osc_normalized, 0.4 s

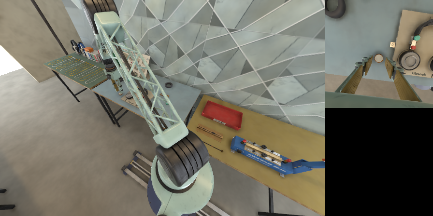R 873 -389 56, 0 0 -100, -100 0 0, 53. Base. Camera 20 143 792, 34 -57 -75, -86 -52 0

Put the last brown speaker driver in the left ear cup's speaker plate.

[0.002, -0.002, -0.123, 0.000, 0.000, 0.000, 0.40, 0.000, 0.000, 0.000]
